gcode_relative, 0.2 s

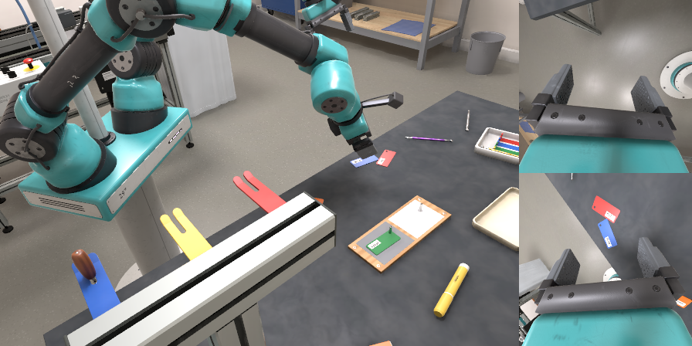R 747 34 112, 28 48 -83, 41 -84 -34, 94. L 620 346 234, 44 -9 -89, -75 -58 -32, 94. Camera 818 -730 610, -32 72 -62, 94 33 -11

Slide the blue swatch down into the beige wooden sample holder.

T1 G91 G1 X5.1 Y14.1 Z-12.5 A-5.1 B-0.6 C4.8 S94.0
